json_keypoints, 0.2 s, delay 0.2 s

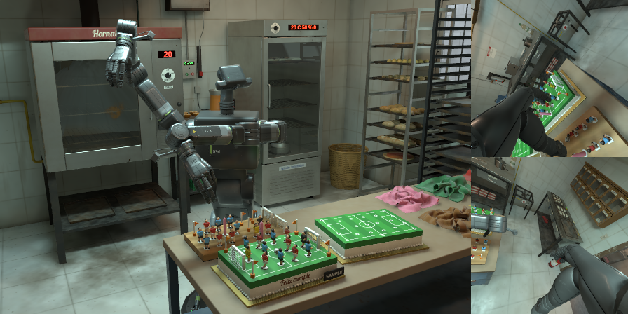R 377 -336 590, 0 0 -100, 100 0 0, 96, tips 15 -12 123, 21 106 124, 4 106 125, -13 107 122, -28 104 102. L 588 -4 232, -19 29 -94, -84 -55 0, 92, tips 15 8 124, 24 -97 126, 6 -102 125, -10 -40 66, -21 -39 60. Base. Camera 1995 283 756, -96 -12 -26, -12 99 -1
{"right": {"points": [377.0, -336.1, 710.0, 318.8, -336.1, 590.1, 434.8, -336.3, 589.9], "thumb": [14.9, -12.0, 123.1], "index": [21.1, 105.6, 124.2], "middle": [3.9, 106.3, 125.3], "ring": [-12.5, 106.7, 121.6], "little": [-28.2, 104.3, 102.2]}, "left": {"points": [610.4, -38.3, 345.1, 540.8, -34.6, 232.5, 634.8, 26.8, 232.4], "thumb": [15.1, 7.7, 123.8], "index": [24.0, -97.4, 125.5], "middle": [5.9, -101.6, 125.3], "ring": [-10.0, -40.0, 66.5], "little": [-21.4, -38.8, 60.0]}, "base": [0.0, 0.0, 0.000]}

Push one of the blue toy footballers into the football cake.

{"right": {"points": [377.6, -335.6, 710.0, 319.4, -335.7, 590.1, 435.4, -335.9, 589.9]}, "left": {"points": [611.9, -37.1, 254.7, 557.7, -23.3, 142.0, 620.8, 18.0, 141.9], "thumb": [15.1, -12.7, 124.4], "index": [23.7, -77.9, 125.5], "middle": [5.9, -81.3, 125.3], "ring": [-10.0, -39.7, 67.0], "little": [-20.9, -38.8, 60.5]}, "base": [0.2, 0.0, -0.001]}
